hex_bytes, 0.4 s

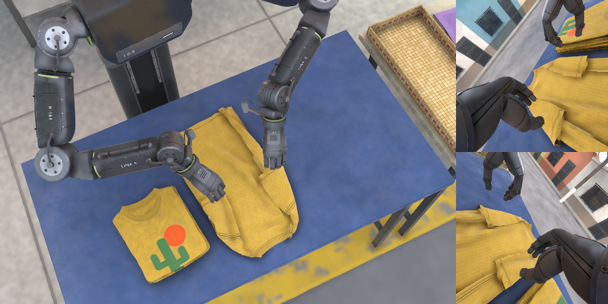R -99 1353 553, 0 100 1, 87 0 -49, 30, tips 13 18 105, 18 61 105, 3 61 105, -11 62 102, -23 63 92. L 61 1354 642, 0 100 0, 1 0 100, 31, tips 13 -18 104, 18 -61 105, 3 -61 105, -10 -61 102, -23 -63 91. Base. Camera 2268, -4 90 44, 100 4 0

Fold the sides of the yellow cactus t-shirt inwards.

8518448E580680E508A0B8008008008008008008008008008008008008008008008297B68F17FE804AFC9CD800800800800800800800800800800800800800800800800800800
